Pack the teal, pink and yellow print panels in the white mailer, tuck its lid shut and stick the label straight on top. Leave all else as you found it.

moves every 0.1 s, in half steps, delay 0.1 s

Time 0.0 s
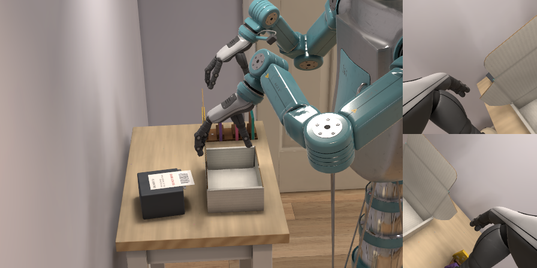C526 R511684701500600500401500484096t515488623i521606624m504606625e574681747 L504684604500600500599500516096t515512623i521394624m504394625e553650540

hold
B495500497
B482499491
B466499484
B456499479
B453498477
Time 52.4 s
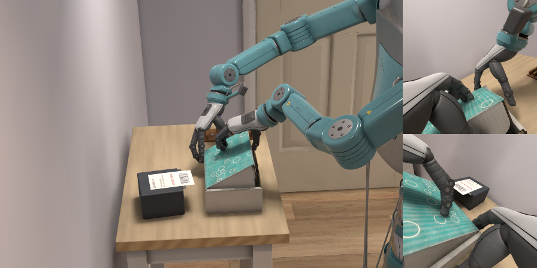C526 R500724672529591471414511451095t515492624i521603625m504601625e565661737 L514713657487593534599513502066t515496624i521419625m505412624e570667572

Ri501497501 L504530498500500506500
L502526498500500504500
Ri501496501
L498516498
hold
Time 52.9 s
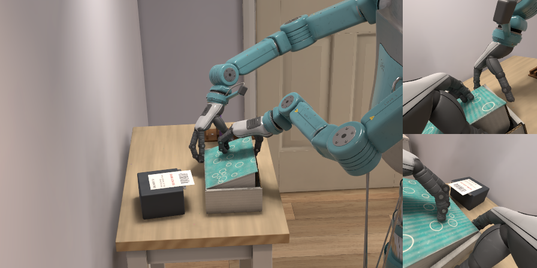C526 R500724672528591471414511451095t515492624i521603625m504601625e565661737 L515715657480592534598521501065t514496625i521419625m505413624e573671571

R502502500i501497500
Ri501497500 L498514498
Ri501497500 Lt501491500
R500502500i501497499 L500516498498498490500t501494500i500497500m499500501e494492504
R496502502i501499499 L504518498494498484500t501501500i500490500m499494501
R492502502500500500500i501500498 L504518498492500480500t501506500i500486500m499491502
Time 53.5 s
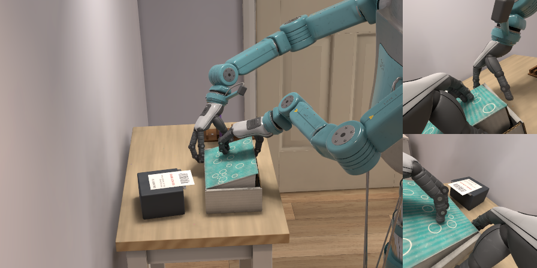C526 R499724672529591471414512451093t515492624i521600626m504601625e565661737 L516716657481592533598519501066t514496624i521418625m505412624e573671571

R490500500 L504516498492500478500t501506500i500488500m499492502
R492500500i500502500 L504512500492500478500m498493502
Ri499501501 L506510502490498478500t500502500m498495501
L504510500490498478500
L502508500492500480500
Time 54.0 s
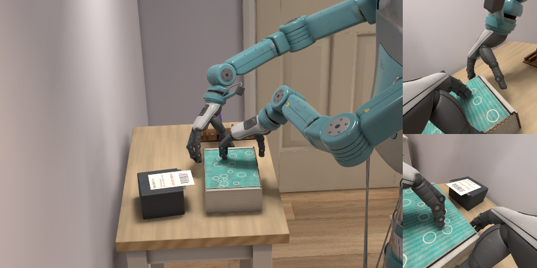C526 R498724672529591471414511451094t515492624i521602625m504601625e564661735 L518718657497597526600503501085t515503624i522404626m505401626e570668575

L500510498492500482500m498500500
L502512498494498484500m498501500
L502514498496498488500m498502501
Lm498504501
hold
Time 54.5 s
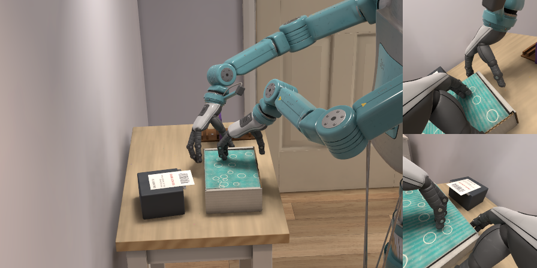C526 R498724672529591471414511451094t515492624i521601625m504601625e564661735 L518718657506598521600494501086t515503624i522404626m505400624e568665579

Lm498505502
R500498500 L502512496t500502500i500498500m498504502
R498488502e496488506 L502490496m497504502
R494476502 L500468492498498496500t500497500i500503500m498505501
R494470504 L490456484496496508500t500491500i500509500m500509500
R496468502 L482462474492494520500t500489500i500511500m502511499e492480482
R498466502502500502500 L476476466490492528500t500489500i500511500m501511500e496488480
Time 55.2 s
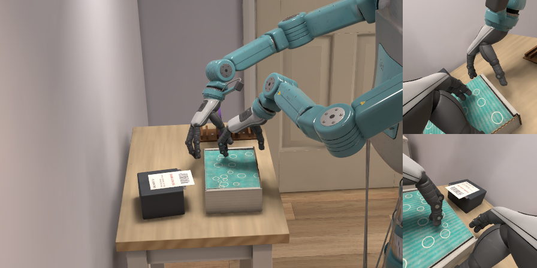C526 R497720673529591471414511451094t515492624i521601625m504601625e563658737 L517712655504598520600496502080t515501625i522406626m503406626e567663577

R498466500504502504500t500503500i500496500m500498500 L472486464490492530500t500489500i500511500m501512500e500496480
R502468498506504506500t500509500i500491500m500492500 L472492464490492532500t500490500i500511500m500512500e502502482
R504468494510504508500t500512500i500487500m500488500 L472492464490492532500t500490500i500512500m500512500e504502484
R508474492512506510500t500511500i500488500m500488500 L474492464490492532500t500491500i500510500m500506500e506504486
R510482488514506510500t500511500i500488500m500488500 L474494464490492532500t500491500i500506500m500506500e506506488
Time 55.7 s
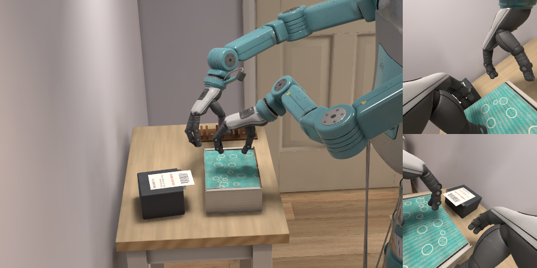C526 R497712673524594475412510454078t515500625i521592625m504594625e563654740 L509708645476596510597524508046t515485625i522424626m504424626e566661572

R512488488514506510500t500512500i500488500m500488500 L472496464490492532500t500500499m500502499e504506490
R512488490514506510500t500511500i500488500m500488500 L468498466490492532500t501494499i499506499m500506499
R512488490514506512500t500510500i500488500m500488500 L462504470490492532500t500497500i500501500m500502500
R512488490514506512500t500509500i500495500m500495500 L460512478490492532500t500494499i500504499m500502500
R514490488514506510500t500508500i500496500m500494500 L456520483490492530500t499500500i500498500m500499500
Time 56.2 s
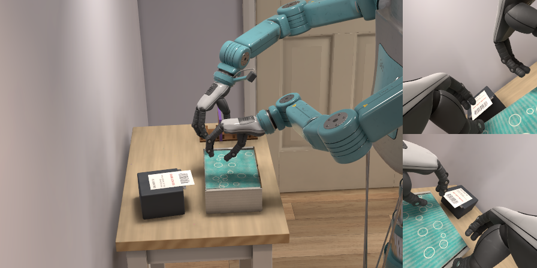C526 R500708670513598486409506460043t515516625i521574625m504576626e563651742 L500707636448586498585551512029t516476624i521433625m504432625e568663571

R512490490512506508500t500503500i500498500 L454526489492494528500
R508492492510504508500t500499500i500499500m500499500 L460524494494496522500
R504494494506502506500t500505499i500496499m500498499 L472520498494496516500
Rt500502500i500499500m500499500 L484510500
Rt500505499i500497499m500497499
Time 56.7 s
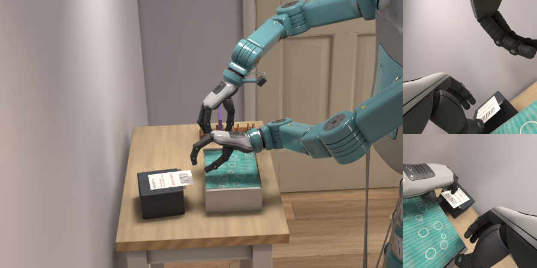C526 R502705668504600495407502464032t515522625i521569625m504571625e562650741 L489712633431572489571570511030t515476624i521431625m504431625e569668579

R500500500502500500500t500499500i500501500m500499500
Rt500499500
R500500500500500500500i500502501 L500500498
Rm500501500 L498502498
L492516500e500500512
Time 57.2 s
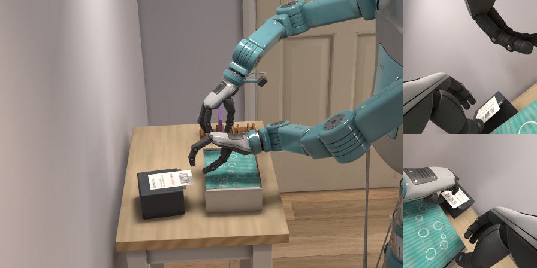C526 R502705668504600496407502464029t515525624i521569625m504569625e562650741 L488712633430571489570570511030t515476624i521431625m504431625e570668580

L486530500e502504524
L478530498
L474522498t500498500i500502500m500502500
L472516496t500497500i500504500m500504500
L474512494500500500500t501497501i500504500m500504500
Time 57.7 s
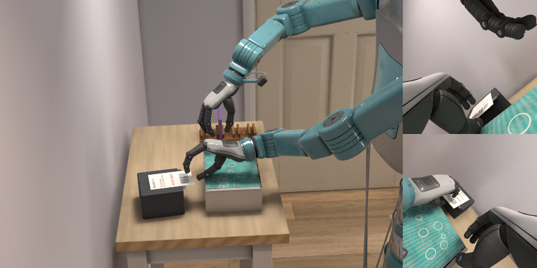C526 R502705668504600496407502464030t515524624i521569626m504570625e562650741 L484717632430571488570571511027t514473624i521431625m504431625e570669585

L482510494t500499501i500504500m500504500
L492506496t500505501i500504500m500504500
Li500504500m500504500
Li500504500m500504500
Lt500502500i500504500m500504500
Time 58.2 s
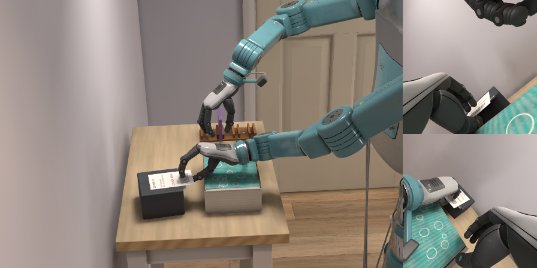C526 R502705668504600496407502464030t515524624i521569626m504570625e562650741 L480719631431571488570570511019t515472624i521438625m504437625e570669588

Li500504500m500504500
Li500505500m500505500
Li500505500m500505500
Li500505500m500505500
Li500505500m500505500
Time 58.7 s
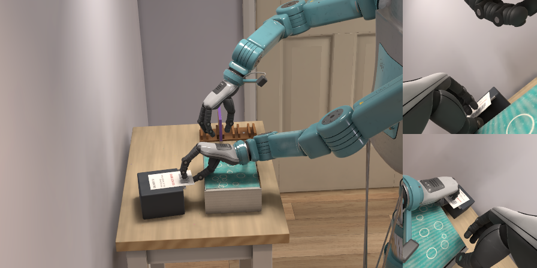C526 R502705668504600496407502464030t515524624i521569626m504570625e562650741 L480719632430571489570571511014t515474624i521444625m504444625e570669588

Lt500496500i500501500m500501500
Lt501488498i500506498m500502499
Lt500494500i500502500m500502500
Li500501500
Lt500495499i499504499m500503499
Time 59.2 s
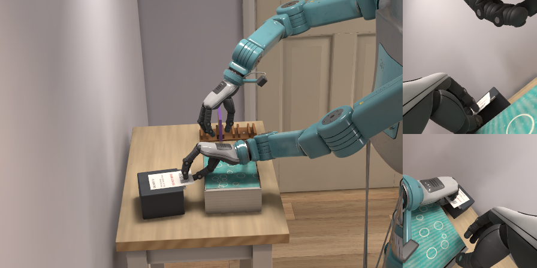C526 R502705668504600496407502464030t515524624i521569626m504570625e562650741 L480719632430571489570571511005t515468624i521449625m504447625e570669588

Lm500502498
Lt500491498i500505498m500504498
hold
hold
hold
